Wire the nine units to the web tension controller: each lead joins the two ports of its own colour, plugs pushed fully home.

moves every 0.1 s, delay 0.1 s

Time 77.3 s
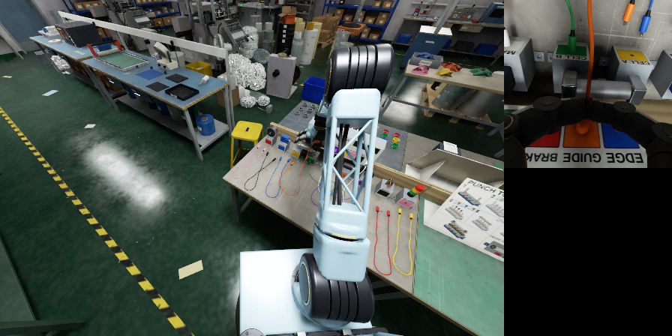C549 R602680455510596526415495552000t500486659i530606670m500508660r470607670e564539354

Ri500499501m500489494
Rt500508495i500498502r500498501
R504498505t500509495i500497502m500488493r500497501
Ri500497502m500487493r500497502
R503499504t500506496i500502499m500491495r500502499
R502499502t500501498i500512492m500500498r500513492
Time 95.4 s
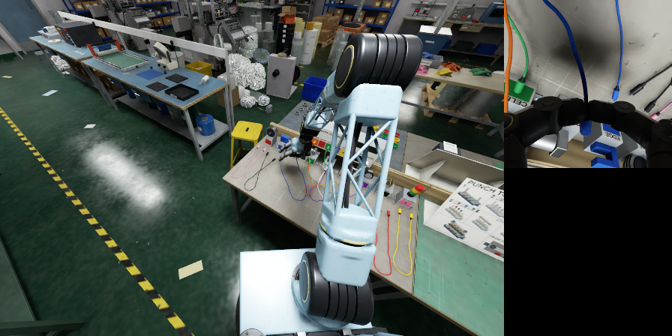C549 R575688438499597525401495512000t500486658i530595676m500508660r470595676e567533347

R513486512501519500500
R518488516500519500500
R520490519500518500500
R520492520501516500500
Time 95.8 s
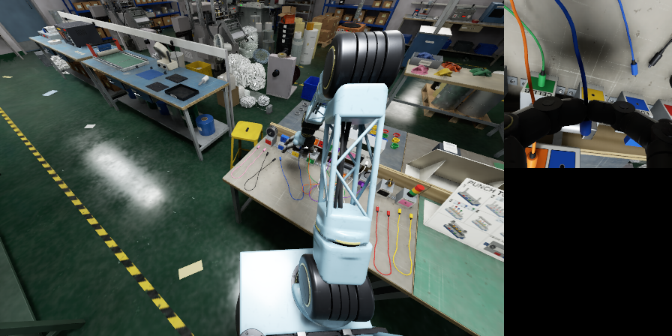C549 R581682443505597525408495539000t500486658i530595676m500508660r470595676e559532346

R519494520501513499500
R517499518
R511502515
R507501507t500505498m500493496
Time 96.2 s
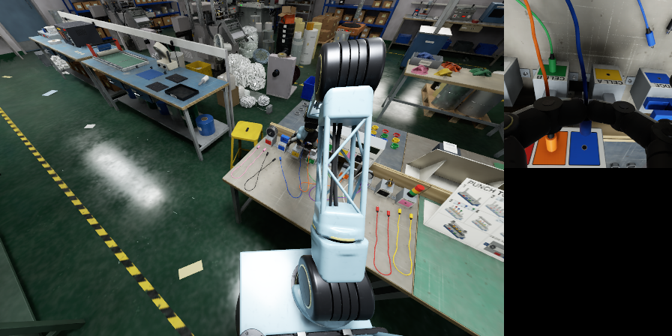C549 R589681451509597524415495552000t500486658i530594676m500508660r470595676e557536351

Rt500503499m500495498
R499499500501500500500i500504499r500503498
Ri500505498m500495497r500505497
Ri500505497r500506497
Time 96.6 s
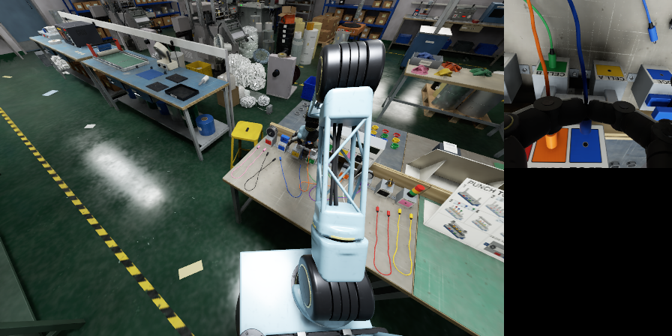C549 R589681453509596525415495552000t500486658i530597675m500508661r470596676e558537352

R501500501t500505498i500503498m500493496
R503499506t500505497i500499500m500492495r500499501
R505499510i500497502r500496502
R505499510t500505497i500496502
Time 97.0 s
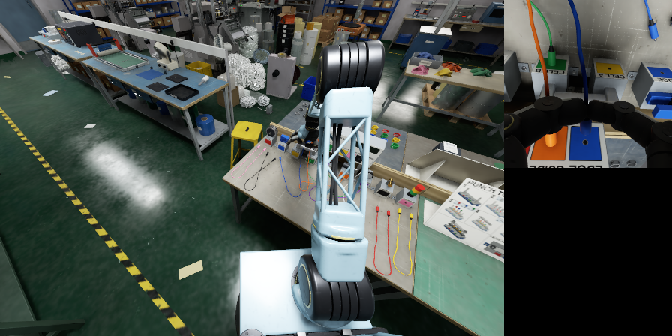C549 R590681454509596525415495552000t500487658i530599674m500508661r470600674e558538352

R505500507r500497501
R504500506501500500500i500497501r500498501
R503500505
R502500505
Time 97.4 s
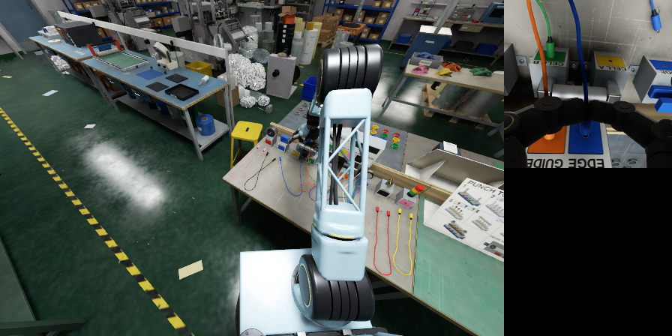C549 R592681457509596525415494552000t500487658i530595676m500508661r470596676e559539354

R502500505t500506496m500490494
R501499506t500507496m500489493r500499500
R500499507t500508495m500487492
R502499508t500509495m500486491
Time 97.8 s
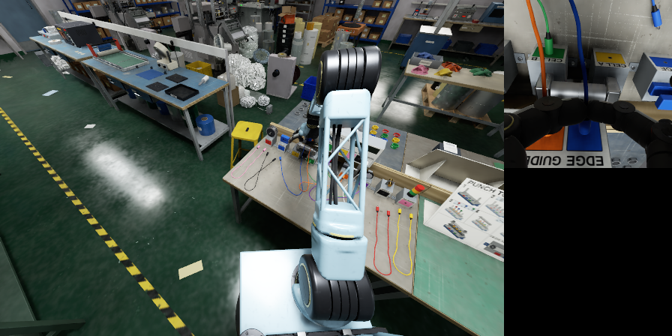C549 R592680459509596525415495552000t500487658i530595676m500508660r470595676e559540355

R504499508t500510494m500484490
R506498509
R505498508
R505498508m500484490
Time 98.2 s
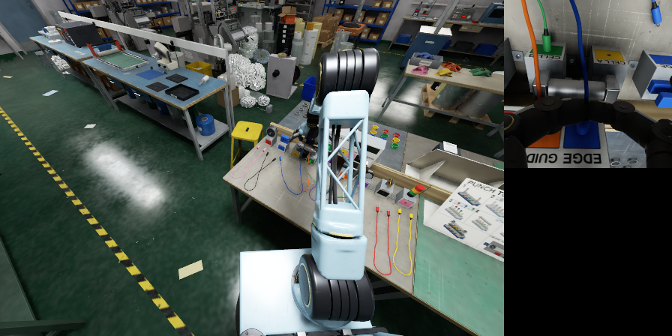C549 R593681461509596525415495552000t500487658i530595676m500507660r470594676e560542357

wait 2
R504498505i500502500m500485491r500502500
R502499502t500505496i500511495m500493494r500511495
R501499500t500497498i500520489m500504498r500517491
R499500499t500494500i500526483m500510500r500521487
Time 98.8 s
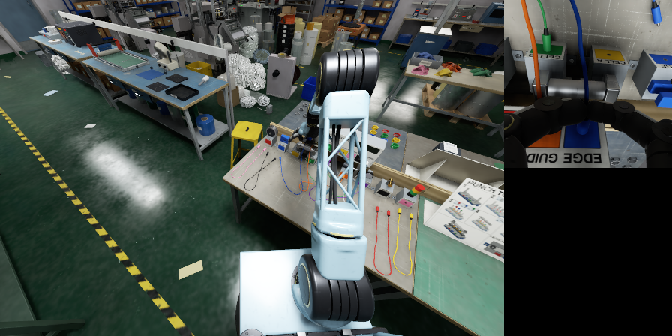C549 R593681461509596526415494552000t500487658i530601673m500508660r470601674e560541356

Rt500493500i500520485m500510500r500517488
R499499498t500493501i500511491m500508501r500514489
R498493495t500494501m500503501
R494488491500499500500t500495501i500505496e492490490
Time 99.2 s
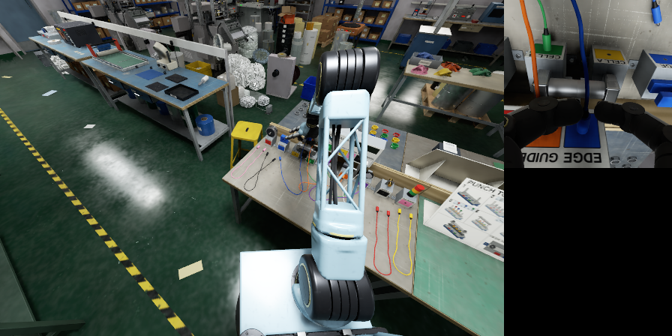C549 R592680460509596526415495552014t500481657i530622660m500518660r470622660e559540355

R484486482499494500500t500499500i500503497
R475490474498489500500t500501500m500499500
R470495474498485500500t500502500
R467501479498483501500
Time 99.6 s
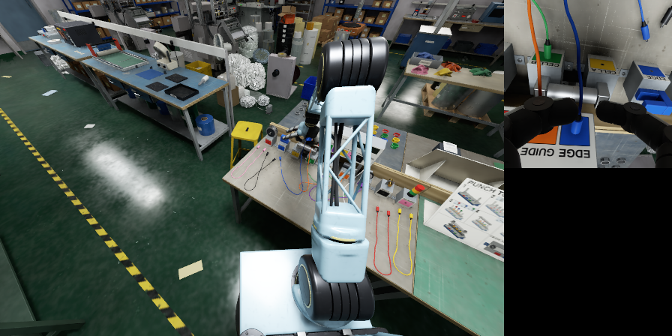C549 R585675452507596525409495542016t500479658i530625657m500518660r470624657e557533347

R463510491498483501500
R460517502498483501500
R459524513497483501500
R463528518498484500500
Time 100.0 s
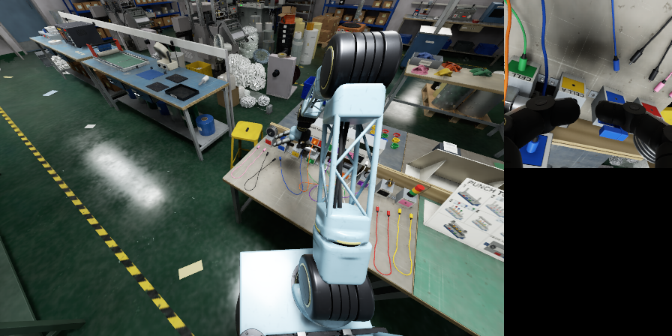C549 R570679449500597524402495521015t500480658i530625657m500517660r470624657e558533347

R471535518498487501500
R478540517499490501500
R490544515500494501500
R498544512e501530525
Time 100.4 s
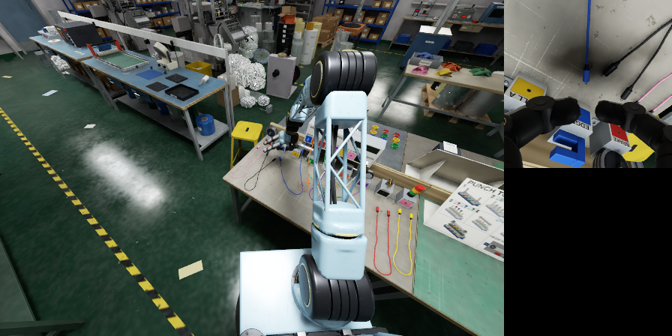C549 R557693456496598520400495501014t500480658i530625656m500517660r470624657e558544359

R503535508e501524519
R503523505e502517512
R503511503e503508505
Re502503502
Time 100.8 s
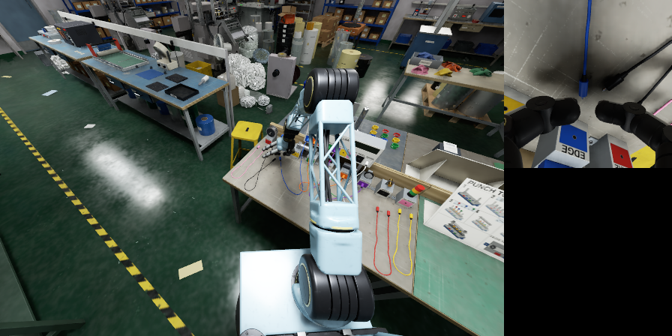C549 R557709460495598520400495499014t500480658i530625656m500517660r470624657e559555367

hold
hold
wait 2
R500506500
R500514499
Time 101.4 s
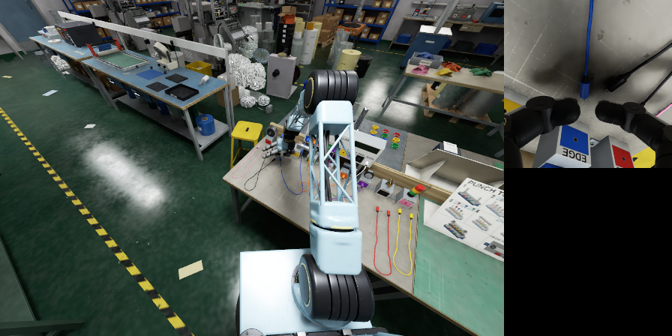C549 R558709460495598521400495499014t500480658i530625656m500517660r470624657e559556368

R500524499500499500500
R500529500
R500527500500499500500
R500521500
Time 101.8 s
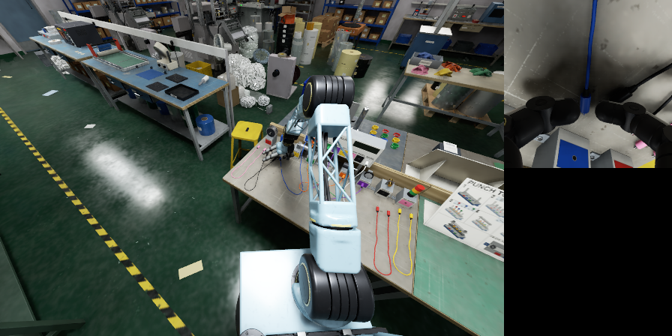C549 R558718460494598521400495499014t500480658i530625656m500517660r470624657e560561371

R500514500
R500510499
R500506500
hold
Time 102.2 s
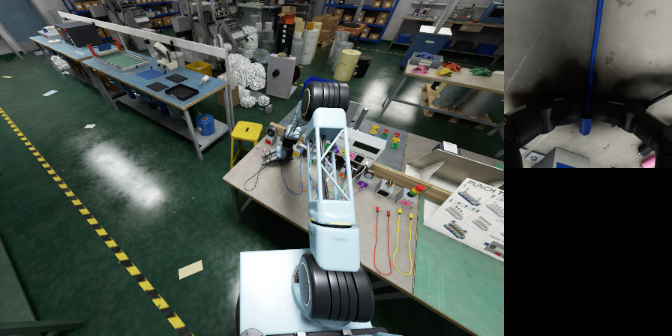C549 R557725460494598521400495498014t500480657i530625656m500517660r470624657e561566374

hold
Rt500502501m500496500
Rt500503501m500495500
Rm500495500
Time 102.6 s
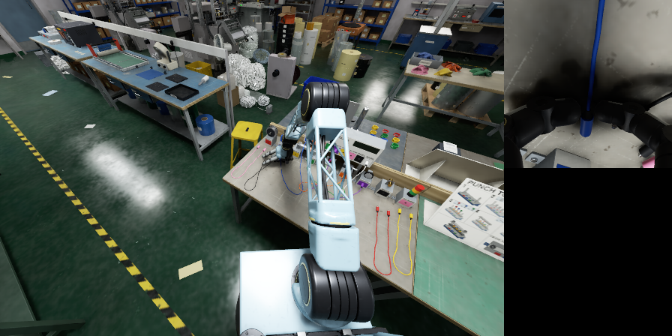C549 R558725460495598521400495498012t500481657i530625656m500516660r470624657e561566374

Rt500504501m500495500
Rm500495500
Rt500503501m500495500
Rt500504501m500496500
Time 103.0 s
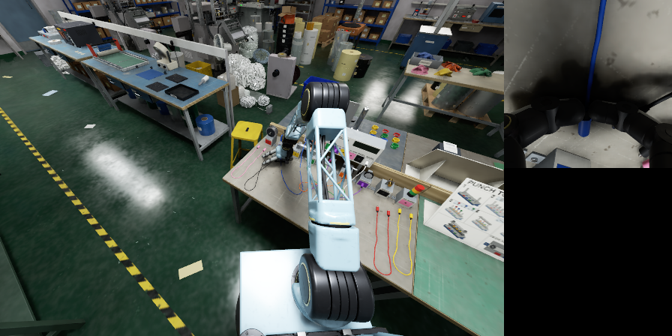C549 R558725460495598521400495498002t500485657i530625656m500510660r470624657e561566374

Rt500500499i500499501m500498499
Rt500502499i500496504m500494497r500496503
Ri500493506r500494505
R500497497t500503499i500493506r500493506
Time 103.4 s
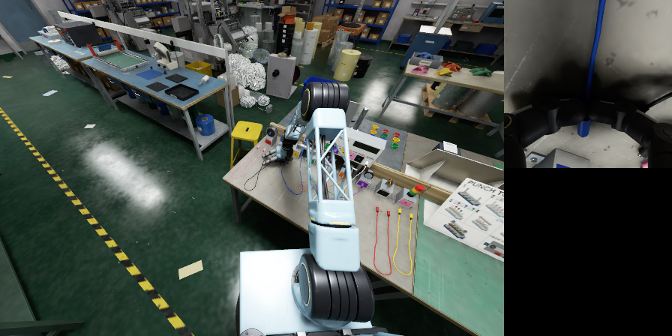C549 R558725460494598521400495498000t500485657i530623658m500509660r470622659e561566374

R500489493r500493506
R499479490500502500500i500495504r500493505
R496470488501507500500i500494504r500495504
R492464489501512500500i500494504r500495503
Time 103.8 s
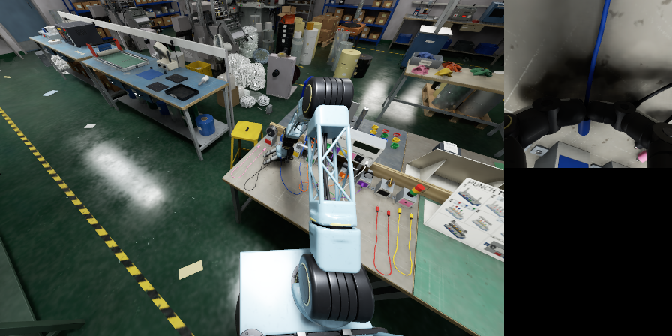C549 R557719457495598521400495500000t500486657i530616664m500508660r470614666e560562372

R489458489501515499500i500494504r500494504
R486455490501517499500i500493504r500496503
R483453492501518499500i500494504r500496503
R482459496501519500500r500498501e455479476
